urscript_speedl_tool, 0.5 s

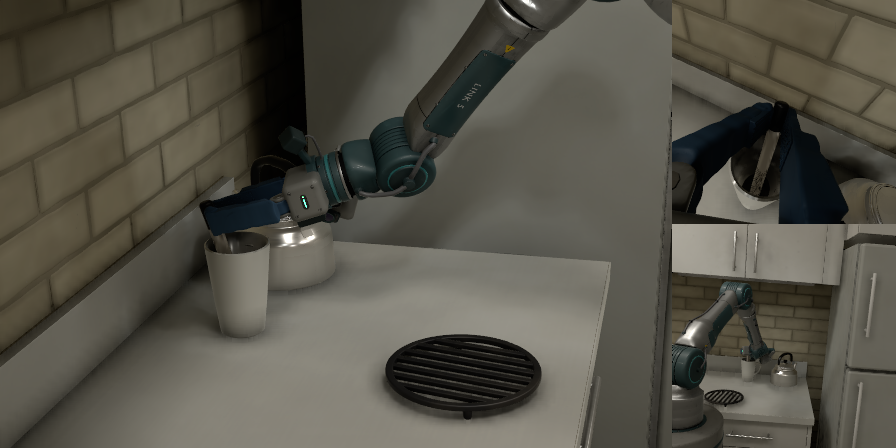R -170 469 1329, -96 28 3, 3 0 100, 15. Camera 625, -1 34 94, 100 3 0

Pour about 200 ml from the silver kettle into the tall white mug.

speedl(in_tool([-0.003, -0.001, 0.000, 0.00, 0.00, 0.00]), a=5)
rq_move(170)
